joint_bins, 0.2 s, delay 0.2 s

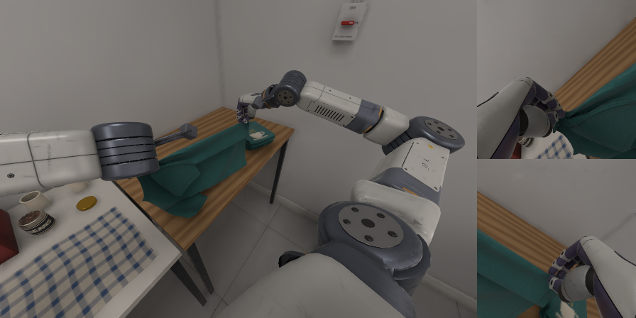R joints 73 94 -58 115 75 -50 26, 527 -442 242, 34 1 -94, 94 4 34, 0, tips 16 42 122, 21 57 125, 4 56 124, -12 52 122, -28 54 109. L joints 117 9 -99 111 57 -88 104, 513 -78 243, 34 -1 -94, -94 4 -34, 0, tips 13 -58 117, 21 -53 124, 2 -54 124, -12 -51 122, -28 -53 110. Torso joints 624. Base. Head -41 40. Camera 115 -56 525, 57 -50 -65, -66 -75 0

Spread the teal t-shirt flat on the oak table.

128 127 128 127 128 128 128 0 128 128 128 128 128 128 128 128 128 128 128 128 128 128 128 128 128 128 127 128 128 128 0 128 128 128 128 128 128 128 128 128 128 128 128 128 128 128 128 128 128 128 128 128
